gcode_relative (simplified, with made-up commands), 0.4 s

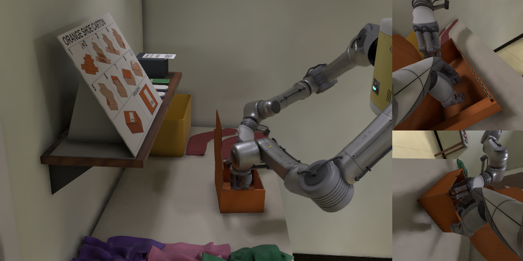R 545 -245 77, 57 14 -81, -9 99 10, 27, tips 15 29 134, 25 72 136, 6 73 135, -12 73 131. L 517 -101 24, 0 0 -100, -5 100 0, 30, tips 15 -30 133, 24 -75 135, 7 -77 134, -11 -79 132. Base. Camera 672 1338 803, 0 -94 -35, -100 -1 1

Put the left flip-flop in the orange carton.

T1 G91 G1 X-15.7 Y-0.1 Z39.9 A-0.5 B13.4 C-0.2 S27.1
T2 G91 G1 X-7.6 Y10.0 Z72.2 A0.1 B-0.1 C0.8 S39.7
T2 M100 (thumb) 0.1 6.2 1.2
T2 M100 (index) 0.2 -4.0 0.9
T2 M100 (middle) 0.0 -1.6 1.0
